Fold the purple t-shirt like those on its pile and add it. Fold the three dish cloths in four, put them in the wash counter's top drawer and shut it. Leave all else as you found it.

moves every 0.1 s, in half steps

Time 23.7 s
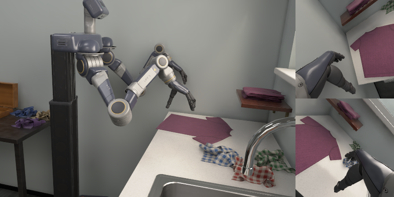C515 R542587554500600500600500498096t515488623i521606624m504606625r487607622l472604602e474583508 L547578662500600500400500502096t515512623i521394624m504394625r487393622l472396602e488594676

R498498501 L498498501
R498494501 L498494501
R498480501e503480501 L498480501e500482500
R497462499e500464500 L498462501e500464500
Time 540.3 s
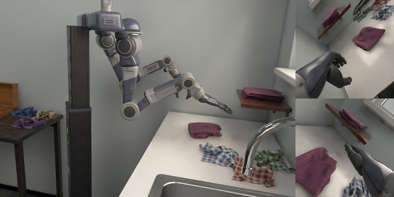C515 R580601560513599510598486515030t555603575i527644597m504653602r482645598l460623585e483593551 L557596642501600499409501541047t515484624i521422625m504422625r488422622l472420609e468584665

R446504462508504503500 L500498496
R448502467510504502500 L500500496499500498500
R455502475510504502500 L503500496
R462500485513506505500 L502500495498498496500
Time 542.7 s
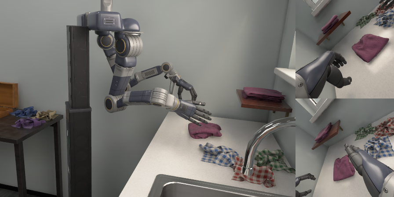C515 R555589555528532591589526463030t555603575i527644597m504653602r482645598l460623585e463590567 L562600626512599496407513536047t515484624i521422625m504422625r488422622l472420609e465586660

R490490494530516503500 L500508473498496496500
R489492492529514506500 L500508473
R488492490529514506500 L499508471498498496500
R488492490530516503500 L501508470498498496500
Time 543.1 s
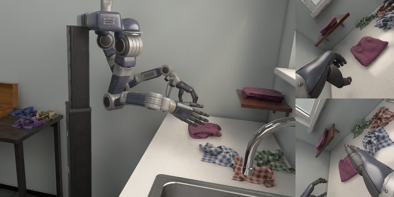C515 R553586553538512592583538460030t555603575i527644597m504653602r482645598l460623585e460589571 L563602620515599495407516534047t515484624i521422625m504422625r488422622l472420609e465587658

R488492490530516503500 L500510469498498496500
R488494490529514506500 L501508470500498496500
R490494489529514506500 L500510469498498496500
R490496489530516503500 L500508469498498496500
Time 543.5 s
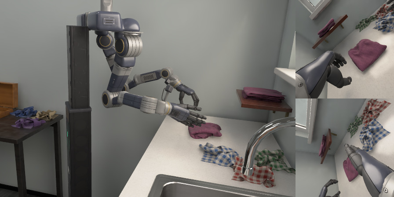C515 R552584550548493587577550461030t555603575i527644597m504653602r482645598l460623585e458587575 L564605613517598494407518532047t515484624i521422625m504422625r488422622l472420609e465587656

R488498490530516503500 L499508471498498496500
R488500493529516504500 L499508471498498496500
R489500492529516504500 L499510471500496496500
R489502492530514503500e497488526 L498508474
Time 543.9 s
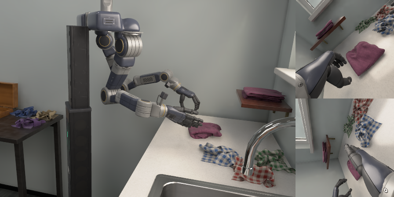C515 R551584548559476577571561465030t555603575i527644597m504653602r482645598l460623585e455584581 L564607606520598494407521530047t515484624i521422625m504422625r488422622l472420609e465587654

R488504490530516503500 L498508474499496498500
R490504489530516503500 L500508473498496496500
R488504490530516501500 L500508473
R488504488530516501500 L498508474499498498500
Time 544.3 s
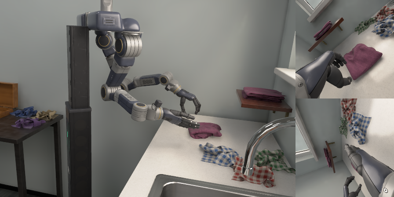C515 R549584545568461562566570471030t555603575i527644597m504653602r482645598l460623585e454581586 L565609601522597494407522528047t515484624i521422625m504422625r488422622l472420609e466587652

R488506488530516503500 L498508474499496498500
R489506487529516504500 L498508472498496496500
R489508487528516502500 L498508474498496496500
R489508487530516501500 L498510474
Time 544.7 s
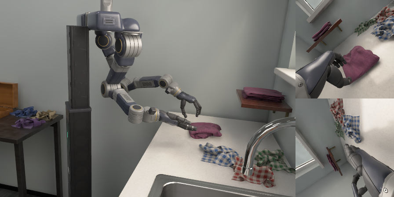C515 R547586541576451543561576480030t555603575i527644597m504653602r482645598l460623585e453578591 L565611595523597494406524525047t515484624i521422625m504422625r488422622l472420609e466586650

R489508487530516501500 L498510474501498497500
R488510486526516503500 L498508477501496497500
R489510487526514503500 L498506479499496498500
R490508489523512502500 L498506479499498498500
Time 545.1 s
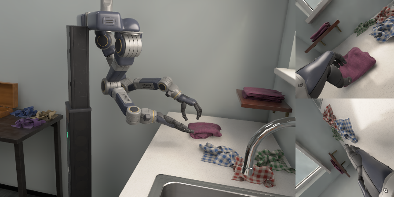C515 R546588537580445524558581490030t555603575i527644597m504653602r482645598l460623585e453575595 L565613590525597494406525522047t515484624i521422625m504422625r488422622l472420609e468586648

R492508488521512501500 L497506481499498498500
R492508488519510502500e508492516 L497506484499498498500
R494506492516508501500 L497504486499498498500
R495506494514508502500 L498504487
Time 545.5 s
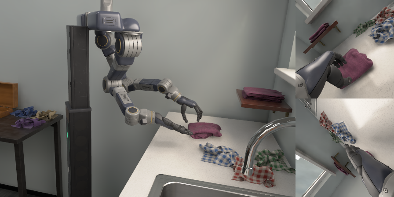C515 R545590535582444510556583496030t555603575i527644597m504653602r482645598l460623585e454573598 L565614586526596494406526521047t515484624i521422625m504422625r488422622l472420609e468585646

R493506495513508500500 L497504490499498498500
R493502495511506499500 L497502490
R495502494507504501500 L496502493
R496502495505504502500 L498500496
